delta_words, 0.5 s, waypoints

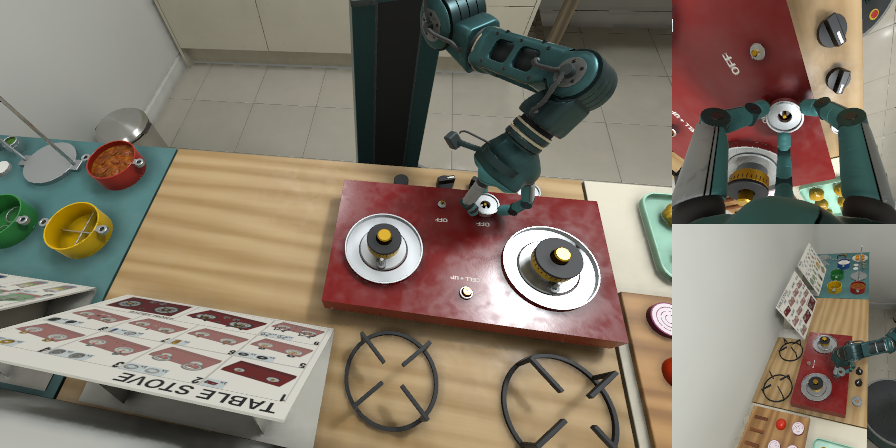R 232 568 358, 0 100 0, 88 0 48, 42, tips 0 -28 152, 26 15 152, -25 15 152. Base. Camera 654, -7 87 49, 100 8 0

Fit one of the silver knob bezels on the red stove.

R left 1 down 11 away 1 tipleft 1 close 15t500514495i483488492m516491493 B500500500
